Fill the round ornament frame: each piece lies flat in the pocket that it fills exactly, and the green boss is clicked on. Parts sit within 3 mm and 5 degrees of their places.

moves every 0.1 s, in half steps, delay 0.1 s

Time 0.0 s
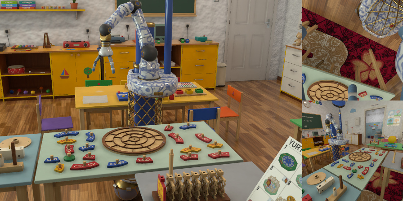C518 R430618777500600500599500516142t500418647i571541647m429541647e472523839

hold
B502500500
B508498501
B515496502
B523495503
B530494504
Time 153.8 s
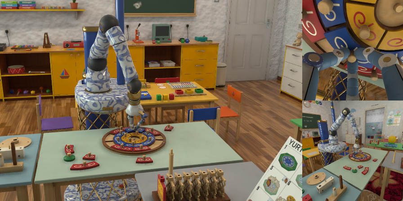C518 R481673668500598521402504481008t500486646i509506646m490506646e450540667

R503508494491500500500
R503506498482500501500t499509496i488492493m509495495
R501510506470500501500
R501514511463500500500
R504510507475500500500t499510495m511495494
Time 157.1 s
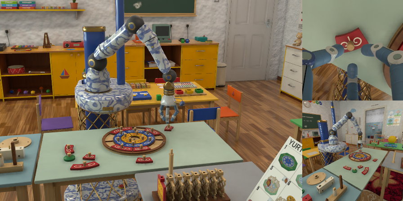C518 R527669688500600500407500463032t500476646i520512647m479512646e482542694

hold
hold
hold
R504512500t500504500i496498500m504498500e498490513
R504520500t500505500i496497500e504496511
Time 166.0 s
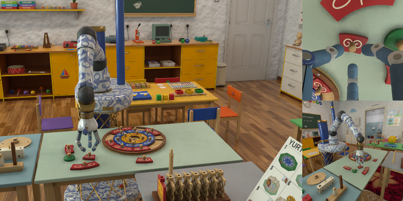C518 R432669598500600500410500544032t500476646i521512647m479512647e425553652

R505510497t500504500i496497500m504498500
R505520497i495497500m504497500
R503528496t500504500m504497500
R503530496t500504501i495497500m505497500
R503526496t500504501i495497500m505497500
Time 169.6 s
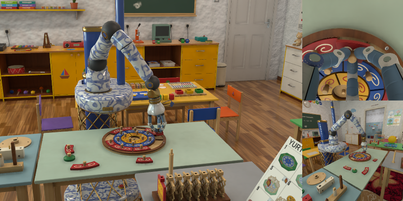C518 R513670652518598504485506401008t500487646i510506646m489506646e453548661

hold
hold
hold
R503514496498502501500
R502522495497504499500
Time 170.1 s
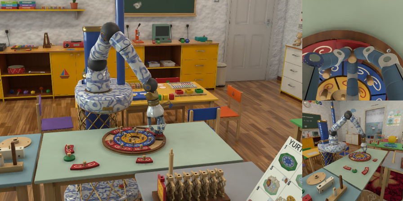C518 R513670652519598504484507401008t500487646i510506646m489506646e453549661

R500518496
R498510497498502501500
R501508497498500508500
R503508498497500515500
R508510498498500524500
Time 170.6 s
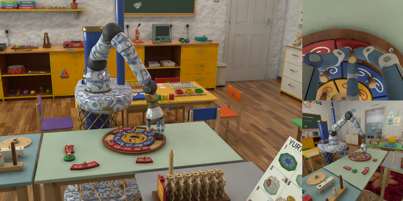C518 R512674652514599501482504402008t500487646i510505646m490506646e457549662

R512510498495500528500
R511508499496500521500
R505506497
hold
hold
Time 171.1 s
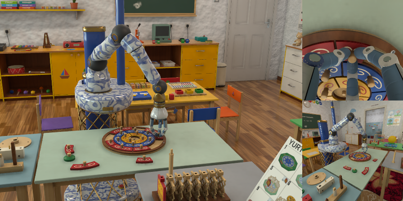C518 R513674652500600499482499402008t500487646i510505646m490506646e465551665

Rt500509496i487494493m512493493
R503506496t500503499i495498498m504498498
Rt500499500i501500500m499500500
Rt500499500i501501500m499501500
Rt500498500i502501500m499501500
R503506498m498501500
Rt500497499i503502500m497502500
R503504498i502501500
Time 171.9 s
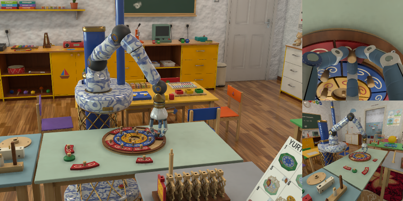C518 R513675652500600499482499402014t500484647i513507647m487507646e465551665

R503504498t500499500
R504504500t500501500
hold
hold
hold
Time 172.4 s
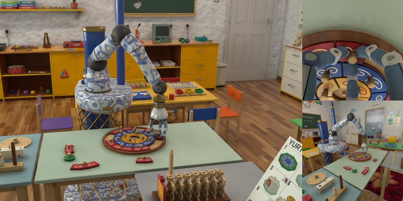C518 R513675652500600499482499402017t500483646i514507647m485508646e465551665

R503488498t500495500i507504500m495503500
R503470496t500493500i509506499m494504500
R501462490501504502500i506504500e477458520
R500466479503512501500
R492480457503528501500
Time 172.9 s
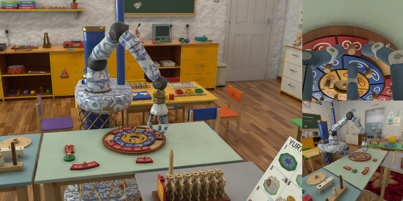C518 R513667650500600500478500402032t500476646i521512646m479512646e461548666

R482496432501546502500t500500501
R477504405500564500500i499500500
R471504388500574500500
R468504382500580500500
R469504380498582501500
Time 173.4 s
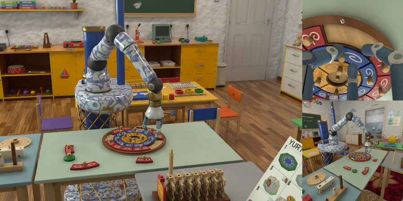C518 R505666626500600501427501431032t500476647i521512647m479512647e458553660

R468504378498582501500e488516484
R469506380498580501500e489522481
R472512389498572501500
R478516404498562501500
R488516429498544501500
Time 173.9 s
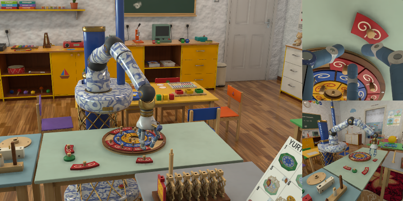C518 R495668595500600501400500499032t500476647i521512647m479512647e457568651

R495514455498528501500
R501510477
R505504488497502499500
R505504493
hold
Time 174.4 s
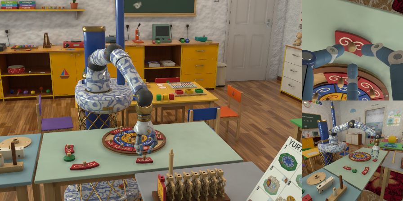C518 R495669592500600500400500507032t500476647i521512647m479512647e458573650

hold
hold
hold
R505502493
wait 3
R507514496t500506500i496497500m504498500
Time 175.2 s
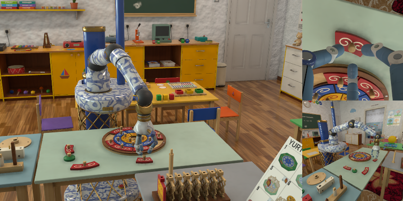C518 R495669591500600500400500507032t500476647i521512647m479512647e458573650

R507522496
R507528496t500506500i496497500m504498500
R506530494t500506500i495498500m504497500
R506526494t500506500i495498500m504497500
R506522494t500506500i495498500m504497500
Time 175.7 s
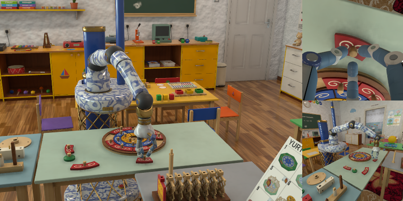C518 R495675592500600500400500507016t500486647i514509647m485509647e458576649

R506516494501502502500t500506500i495497500m505498500
Rt500506500i495497500m505498500
R503506494500500500500t500503498i497498498m503498498
Rt500507495i490494493m509494494
Rt500511492i484491489m515491490
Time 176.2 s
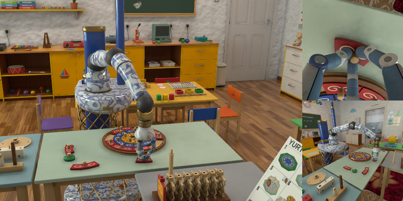C518 R495676592500600500400500508010t500490647i512507647m487507647e459577649

Rt500513493i484491490m517491490
R506502494
R505490493t500512494
R504476495500498500500
R503462505500490500500
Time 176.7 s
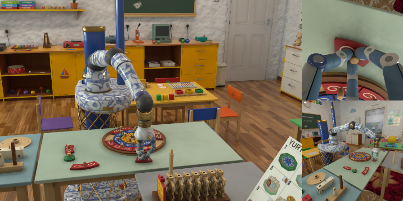C518 R495674592500600500400500507008t500491646i511507646m488506646e459575649

R502454520501476502500
R498456542501454502500
R496466566503434501500e464390538
R492484585503416501500e458396540
R492498596502404499500e462406542
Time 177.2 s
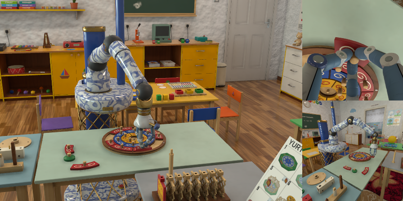C518 R494663604500600500405500468008t500491646i511507646m488506646e453557655

R492502601502400499500e464416543
R492502601503400501500e466426542
R492502601503400501500e468434541
R492504603503398501500e471440542
R491504602503400501500e475446541
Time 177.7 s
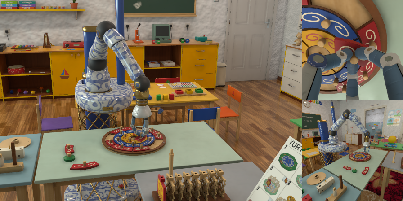C518 R491663632500600499470499405008t500491646i511507646m488506646e445543662

R491504602503400501500e480450541
R492502601503400501500
R492502601503400501500
R491502599506400499500
R492504596510404497500
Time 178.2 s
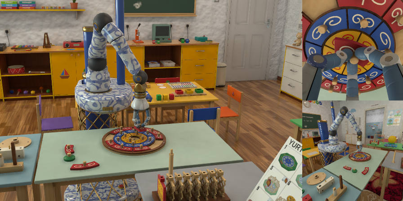C518 R487663663500600500567500426008t500491646i511507646m488506646e442536668

R493506582514418497500e479488507
R495510565518432495500
R497522540519456494500
R501532518520478495500
R505532504517492497500
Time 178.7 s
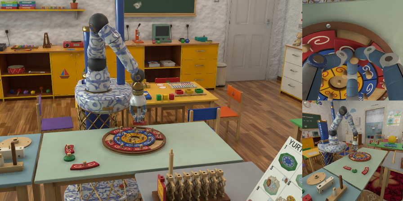C518 R485666678502599513595502469008t500491646i511507646m488506646e436542661

R503526498511498499500t500511494i484492490m517493490
R503516498
hold
hold
hold
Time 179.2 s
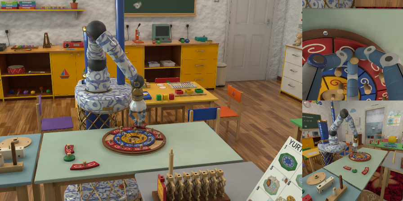C518 R485670679502598519596503472008t500491646i511507646m488507646e436546657

hold
R503502496
R503500496
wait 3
R502506495
R501512493500502500500
R501514493
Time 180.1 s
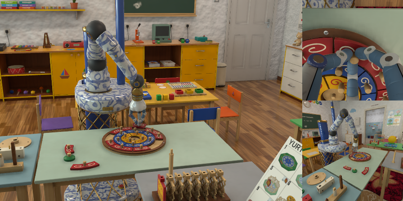C518 R485671679502598519596503471008t500491646i511507646m488507646e436547657

R503514496499500498500
R504512495
R503508494498500501500
R502506495492500502500
R503506496486500503500i483493490
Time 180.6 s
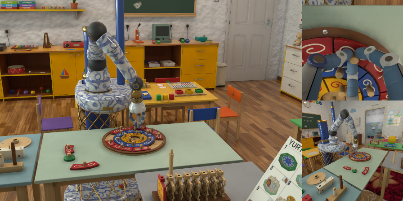C518 R485673678503598518596503471008t500491646i511507646m488507646e438546657

R504508503477500504500
R505510504471500505500
R505506502479500503500
hold
R503500496
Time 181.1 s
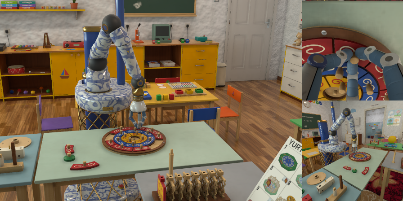C518 R485675679501600499596499471008t500491646i511507646m488507646e454539670

hold
Rt500508496i487494493m513494493
R504502495t500503499i495498498m505498498
Rt500499500i501500500m499500500
Rt500499500i501501500m499501500
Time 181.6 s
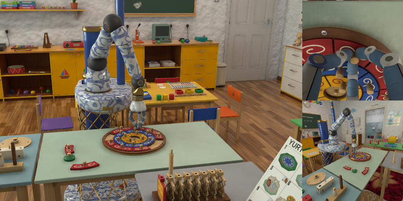C518 R485675679501600499596499471011t500490646i513508647m487507646e454539670

Rt500498500i501501500m499501500
Rt500498500i502501500m498501500
R504502495t500496500i503502500m497502500
hold
Rt500495500i501501500m499501500
R503492496t500494500i502501500m498501500
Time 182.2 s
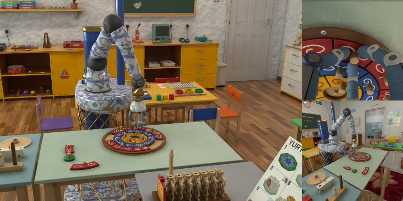C518 R485675679500600499596499471019t500485646i516510647m484509646e455539670

R503478496t500491500i505502500m495503500
R502466495501502502500
R497462490503504501500
R484468479503510501500
R465486462501522502500i501501500
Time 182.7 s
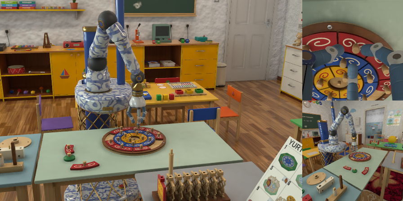C518 R482666676500600500594500465032t500476646i521512647m479512646e445534671

R445498446500534500500e454474517
R427502431500544500500
R415502422500550500500
R411502419501552502500
R406502418499552503500
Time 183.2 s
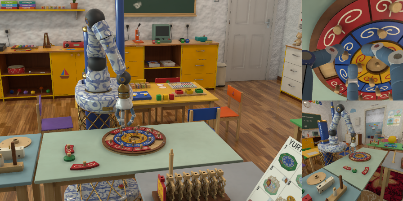C518 R462666659500600501574500432033t500476646i521512647m479512646e429533669

R404502419498552501500
R403502421498552501500
R402502424499552503500e436492520
R402502424499552503500
R403502429498552501500
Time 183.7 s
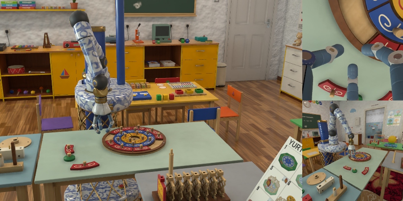C518 R435666639500600501533501406033t500476646i521512647m479512646e410536667

R403502430498552501500
R404504432499550503500
R408508435499548503500
R419512442498544501500
R435514454498536501500
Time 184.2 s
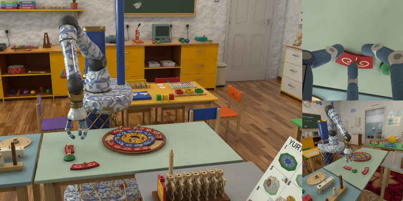C518 R410667622500600500487500401033t500476646i521512647m479512646e398542666

R459512468499524503500
R478510480501514502500
R492506491
hold
R503504496498500501500
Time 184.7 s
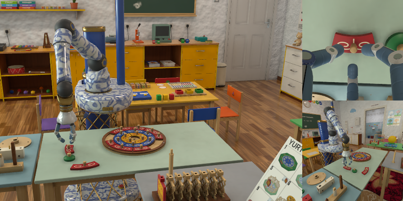C518 R403668618500600501475501403033t500476646i521512647m479512646e396545664

hold
hold
R501510497t500505500i496497500m504498500
R500520496e487490514
R500526496t500505500i496497500m504498500
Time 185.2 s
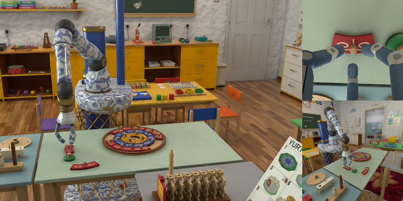C518 R403670618499600500475500403027t500480646i519510647m481511646e395546663

R500528496t500505500i495498500m504498500
R501526497t500505500i495498500m504498500
R501520497t500505500i495498500m504497500
R502514499t500505500i495497500m504497500
R503510496t500505500i495497500m504497500
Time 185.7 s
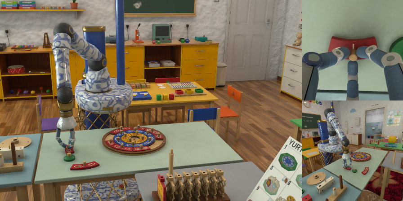C518 R403676618500600500475500403013t500487647i512507647m487508646e395550661

Rt500505500i495497500m504498500
Rt500503498i496497497m504498498
Rt500507495i490494493m510495494
Rt500512493i484491489m516491490
Rt500513493m516491490
Rt500512494
